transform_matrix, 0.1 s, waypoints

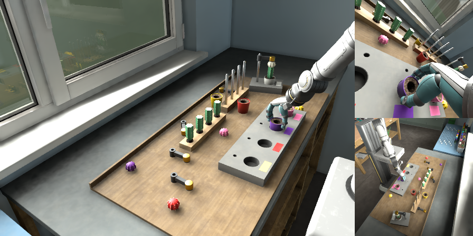R 382 -257 63, -1 1 -100, 87 -50 -1, 48, tips 12 8 105, 20 69 106, 5 69 105. Base. Camera 149 635 615, 51 -69 -52, -82 -57 -5
matrix: 0.501 0.865 -0.009 0.382 0.865 -0.501 0.007 -0.257 0.002 -0.012 -1.000 0.063; gripper: 0.048; thumb: 0.012 0.008 0.105; index: 0.020 0.069 0.106; middle: 0.005 0.069 0.105
base: 0.000 0.000 0.000

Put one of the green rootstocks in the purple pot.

matrix: 0.501 0.865 -0.010 0.397 0.865 -0.501 0.008 -0.252 0.002 -0.012 -1.000 0.099; gripper: 0.054; thumb: 0.012 0.007 0.105; index: 0.020 0.072 0.106; middle: 0.005 0.071 0.105
